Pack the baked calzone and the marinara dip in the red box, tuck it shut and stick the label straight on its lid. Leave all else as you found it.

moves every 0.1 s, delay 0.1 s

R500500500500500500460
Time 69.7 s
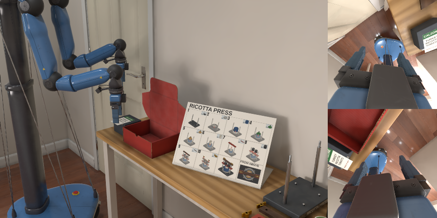C520 R442665667500600500498500400094e364621680 L434655784501600500498500400094e359622790

R501501501500502500460 L499500500500498500500
R502503502500504500460 L498500501500496500500
R505505504500508500500 L496501502500492500500
R508508506500513500460 L495502503500488500500
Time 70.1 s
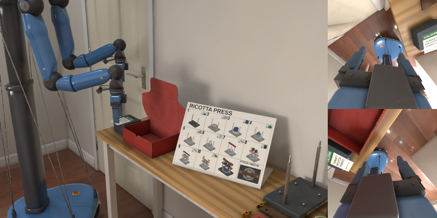C520 R443666668500600500493500400075e365620680 L434655785500600500503500400094e358622790

R509511507500515500469 L493502503500485500500
R509512507500516500500 L492503503500484500500
R510512507500517500500 L492503503500484500500
R510512508500518499500 L492502504500483500500
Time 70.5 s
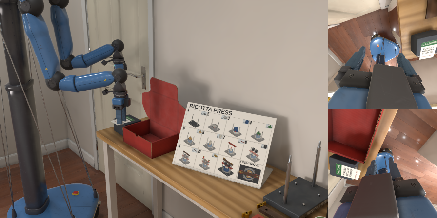C520 R448672671500600500467499406036e369620681 L430656786501600500528500404094e354622791

R510512508500518500500 L492502504500483500500
R510512508500517500500 L492503504500483500500
R510511508500517499500 L492503504500484500500
R510512508501517500500 L492503503500484500500
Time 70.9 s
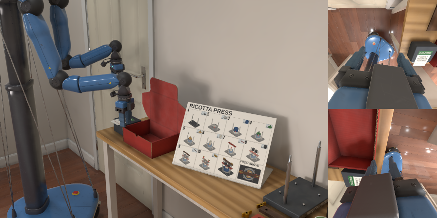C520 R452677675500600499443499418036e372619681 L427658788500600500552500415094e350622791

R510512507501516500500 L492502503500483500500
R509511507500516499500 L493502503500483500500
R507508506500513500500 L492503503500484500500
R505505504500509500500 L492502504500485500500
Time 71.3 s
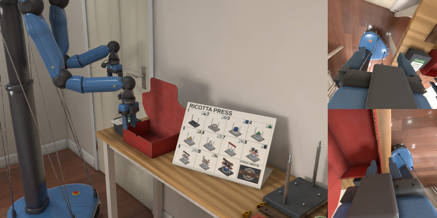C520 R456682678500600500425500434036e377617682 L423659789501600500572500431094e346622791

R503503502500505500500 L494501503500488500500
R501501501 L496501502500492500500
L498501501500495500500
hold
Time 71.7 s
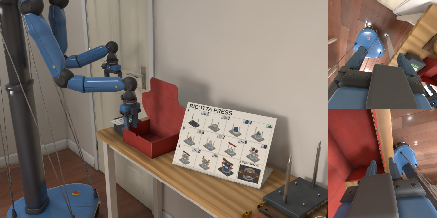C520 R457683679499600500422500437036e378617682 L421659790501600500581500441094e344622791

hold
R500504500500500500490 L498500500500498500500
R500510500500500500486 L497501501500494500500
R500515500 L495502503500489500500
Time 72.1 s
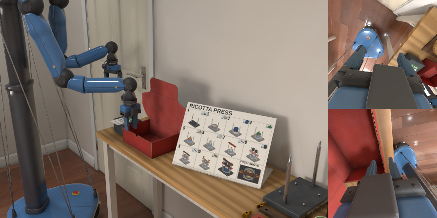C520 R457685679499600500422500437034e378617682 L421660790500600500583500444094e344622791

R500518500 L493502504500485500500
R500516500 L491502503500483500500
R499511500500500499478 L491503503500482500500
R499506500 L491503504500482500500
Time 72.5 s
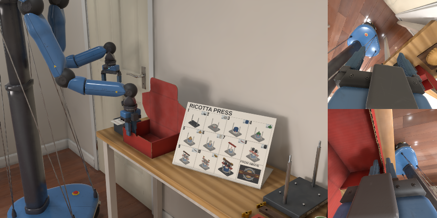C520 R457692679500600500422500437016e379617682 L418661791500600500594500465094e341622791

L491503504500482500500
L491503504500481500500
L492503504500481501500
L492503504500482501500
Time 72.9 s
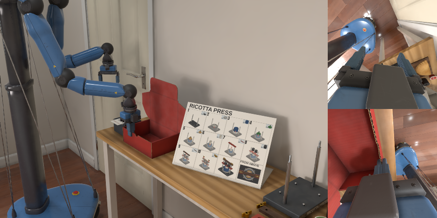C520 R457692679500600500422500437003e379617682 L414662793500600500600500494094e336621790

L492503504500482500500
R498500500 L491503504500482500500
R495500500 L491502503500482500500
R491500500 L492502503500482500500
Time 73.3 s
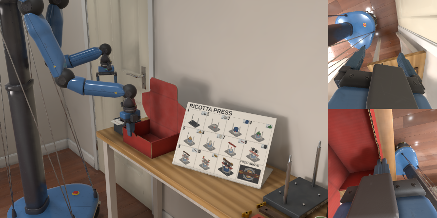C520 R456692679500600500422500437003e378617682 L410664795500600500598500522094e332620790

R488500500 L491503504500482500500
R486500500 L491503504501481500500
R485500500 L491503504501481500500
R485500500 L491503504500482500500
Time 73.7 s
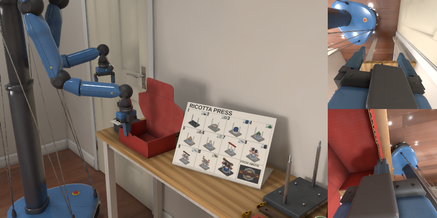C520 R451692679500600500422500437003e373619682 L406665796500600500587500549094e328619789

R487500500 L491503504500482500500
R491500499 L491502504500482500500
R494500500500500500523 L491502504500482500500
R497500500 L492503503500482500500
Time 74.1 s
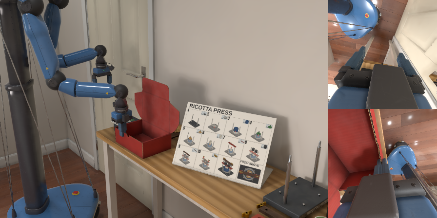C520 R446692679500600500422500437003e367620682 L402666798500600500570500571094e324618787

L492503503500482500500
L491503504500482500500
L491503504500482500500
R500496500 L492503503500482500500
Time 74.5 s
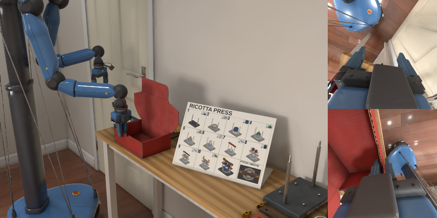C520 R445692679500600500422500437025e367620682 L398667800500600500547500588094e321617785

R500490500 L493502503500484500500
R499482500 L494501502500488500500
R497477499 L496501501500492500500
R492474497 L498501501
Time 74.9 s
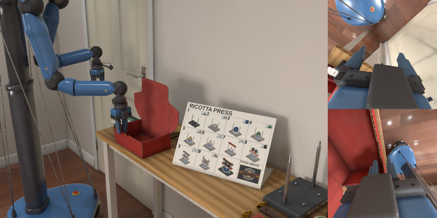C520 R445687678500600500422501437026e366620682 L396668801500600499527500596094e318616783

R486473495 L499500501501499500500
R481475494
R479478493 L500499500500500500500
R483483494
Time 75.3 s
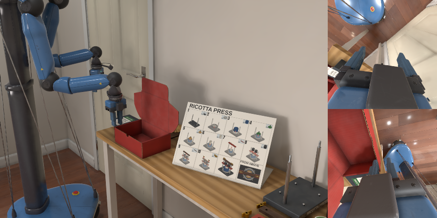C520 R439675676501600500422501437026e360621682 L395669801500600500525500597094e317616783

R488489496
R494495498
R499499499
hold
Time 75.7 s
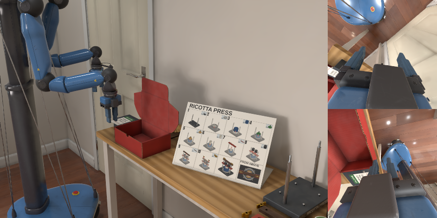C520 R434671675500600500422501437026e355622682 L395668801500600500525500597094e318616783

hold
L500500500
B500501496
B499503490
L500500500 B498506483
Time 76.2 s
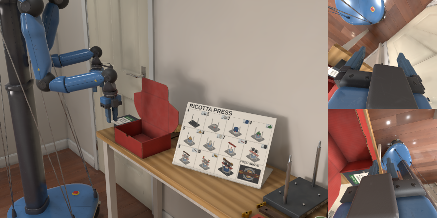C520 R434671674500600500422500438026e355622682 L396668801500600500525500597094e318616784

B497508477
B496511470
B495513463
B495515456
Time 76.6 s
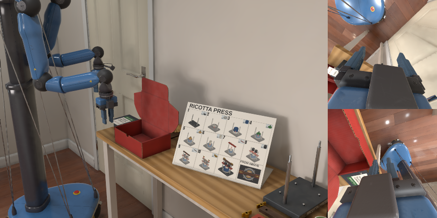C520 R428671670500600500418500443026e350622684 L399669799500600500532500595094e320616788

B494517450
B493519445
B493520440
B493522436
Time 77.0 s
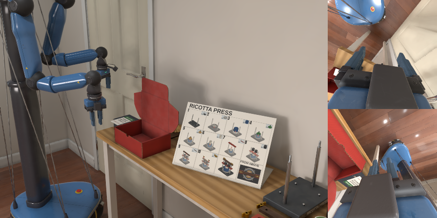C520 R415671664500600500410500456026e339622689 L405669796500600500546500589094e325616796

B493524432
B492525428
B492526424
B492527421
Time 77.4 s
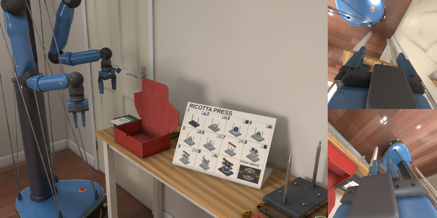C520 R395671658500600500403500476026e326622699 L413669789500600500563500577094e335616806

B492528420
B491528419
B491528418
B491528418
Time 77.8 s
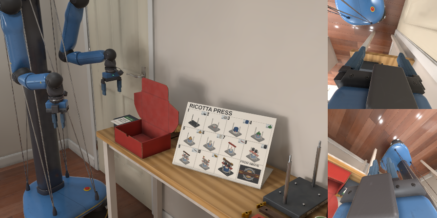C520 R370671657500600500400500501026e314622713 L420669780500600500581500559094e349616815

B492529417
B492529418
B492527421
B491526423
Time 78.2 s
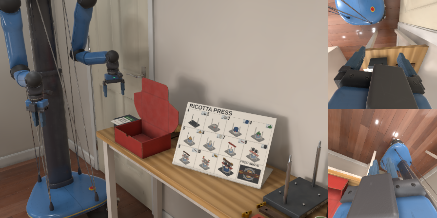C520 R346671662501600500403501526026e306622730 L425668768500600500593500537094e365616820

B492526426
B492525429
B493523433
B493521437
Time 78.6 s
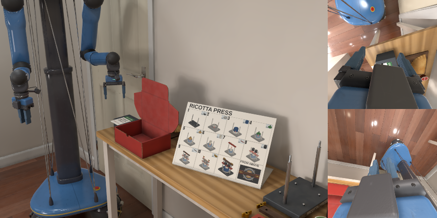C520 R325671672501600500412500547026e302622748 L427668757500600500599500515094e380616822

B494520442
B494518448
B494516453
B495513459
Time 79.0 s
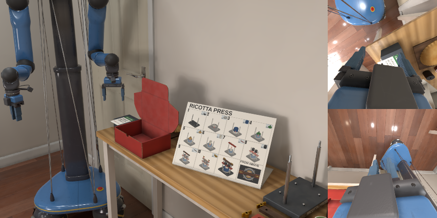C520 R311671682500600500422500562026e302622761 L426669748500600500600500497094e392616820

B496511466
B497510472
B497508479
B498505486
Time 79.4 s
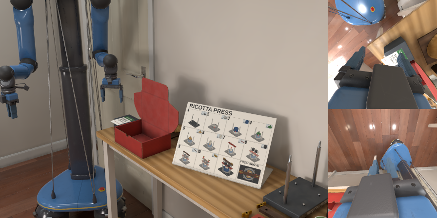C520 R303671691500600500430500571026e303622771 L425668742500600500599500485094e400616818

B499502493
hold
hold
hold
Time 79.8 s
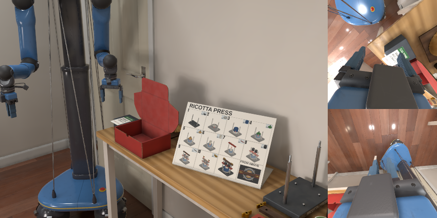C520 R302671692500600500431500573026e303622772 L425669741500600500599500483094e401616817

hold
hold
L502499500
L506496500500499498500
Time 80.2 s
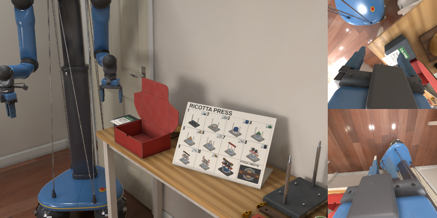C520 R302671692500600500431500573026e303622772 L425669741500600500599500483094e401616817

L512492501501497495500
L522486501502494491500
L531481501502492488500
L537478500502491487500
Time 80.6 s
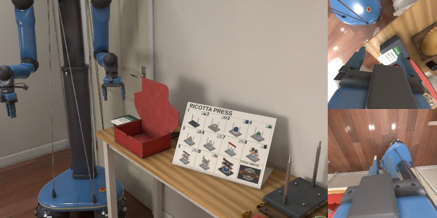C520 R302671692500600500431500573026e303622772 L431665742507600501599493488094e401616816

L541477499502491486500
L544476498502490486500
L545477497502490487500
L547479498501490489500
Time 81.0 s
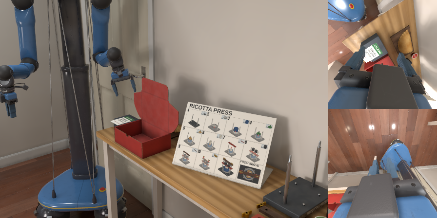C520 R302671692500600500431500573026e303622772 L448655742526596507596473502094e401619808

L548482500500489492500
L548490503499488497500
L546500504498487501500
L540514505497486504500
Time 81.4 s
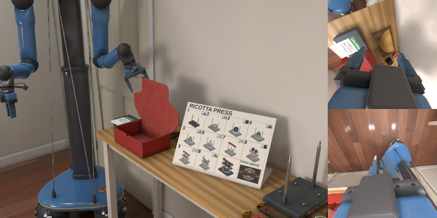C520 R302671692500600500431500573026e303622772 L469648742535593512591464517094e404621795

L533527505496487507500
L525537503495487509500
L520543501495487510500
L517546501496488511500
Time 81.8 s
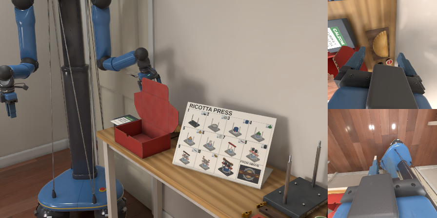C520 R302671692500600500431500573026e303622772 L484658744522597513589475538094e411622786

L515547500496488511500
L513546499496488510500
L511542500496490509500
L508532500496492507500
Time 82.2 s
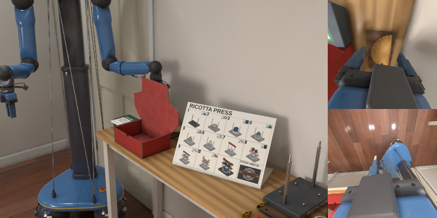C520 R302671692500600500431500573026e303622772 L491679744504600509583492555094e420621780

L505520500497495504500
L502509500499498502500
hold
hold
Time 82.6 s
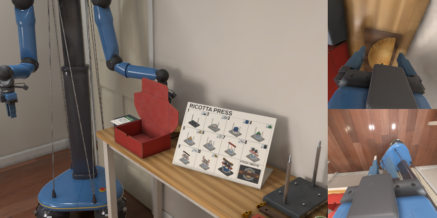C520 R302671692500600500431500573026e303622772 L493689744495600505578501562094e426621778

L500500500
L500501500
L500505501
L499510502500499500500
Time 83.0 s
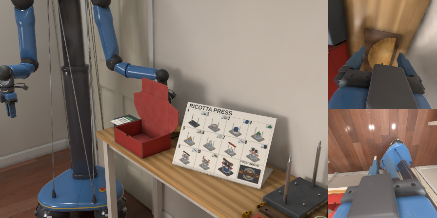C520 R302671692500600500431500573026e303622772 L493689744495600505578500562094e426621778

L499518503
L499524503500499500500
L500525501
L501523499
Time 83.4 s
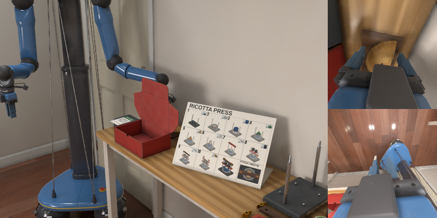C520 R302671692500600500431500573026e303622772 L493697745495600505578501563094e427620778

L503516496
L505507491
L508502486
L510501484
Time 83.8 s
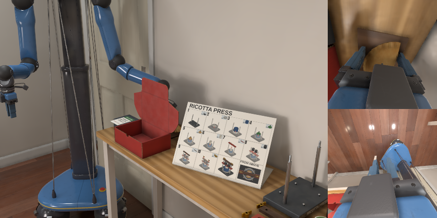C520 R302671692500600500431500573026e303622772 L494704743495600505577501563094e430619775

L512500482
L512499481
L512499482
L510500484
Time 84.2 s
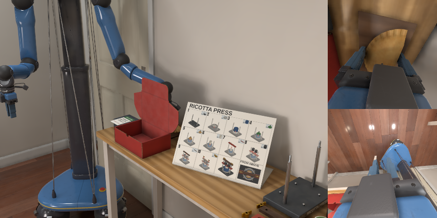C520 R302671692500600500431500573026e303622772 L499705736495600506577500563094e438617770

L507500487
L505499491
hold
hold
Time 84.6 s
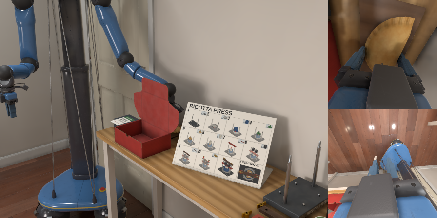C520 R302671692500600500431500573026e303622772 L503705730495600505577500563094e444614765

L500500500500500499471
hold
hold
hold
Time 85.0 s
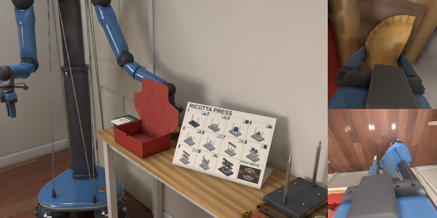C520 R302671692500600500431500573026e303622772 L503705730496600506577500563094e444614765

hold
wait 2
L500499500500500500494
hold
hold
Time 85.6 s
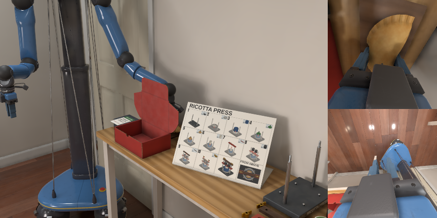C520 R302671692500600500431500573026e303622772 L503705730496600506577500563070e444614765

hold
hold
L500498500
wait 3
L500495500
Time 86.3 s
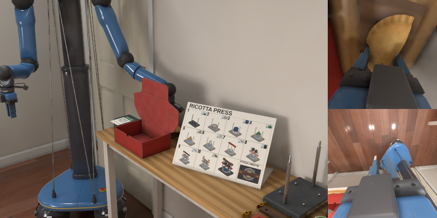C520 R302671692500600500431500573026e303622772 L503705730496600505577500563069e444614765

L500489500
L499479500
L499470500
L501466497500503501500
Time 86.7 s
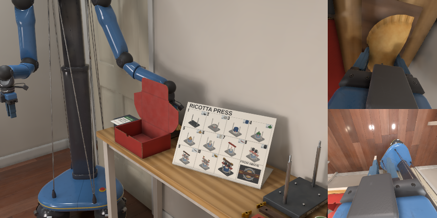C520 R302671692500600500431500573026e303622772 L503700730496600505577500563069e441615767

L504465492500507501500
L507468485500512500500
L509471481500515500500
L510473478500517500500
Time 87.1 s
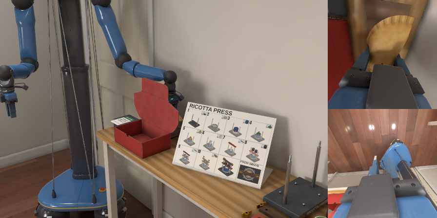C520 R302671692500600500431500573026e303622772 L505685726496600505584500555069e441615766

L510474477500518500500
L510474477500518500500
L510473477500518500500
L510473477500518500500
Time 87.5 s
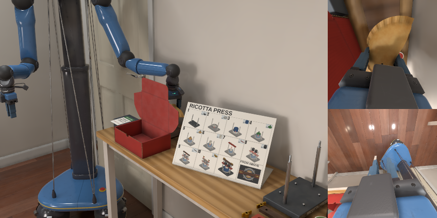C520 R302671692500600500431500573026e303622772 L509674716498600506595500530069e446611760

L510474476500518500500
L509474476500518500500
L510474476500518499500
L509474476500518499500
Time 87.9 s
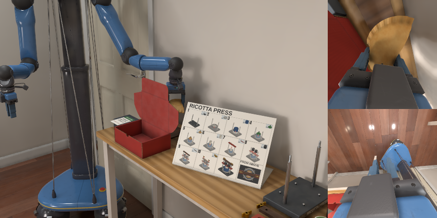C520 R302671692500600500431500573026e303622772 L514663706500600507600500503068e452605752

L508474476499517500500
L507475476499517500500
L507476475500518499500
L506477474500518499500
